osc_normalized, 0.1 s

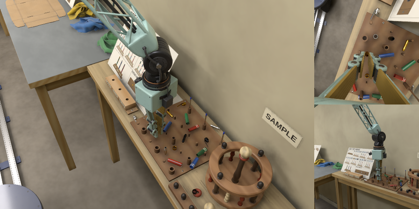R 783 -303 52, 0 0 -100, 97 26 0, 11. Camera 453 -895 869, 35 61 -71, 87 -49 0

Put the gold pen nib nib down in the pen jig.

[0.000, 0.000, 0.031, 0.000, 0.000, 0.000, 1.00]
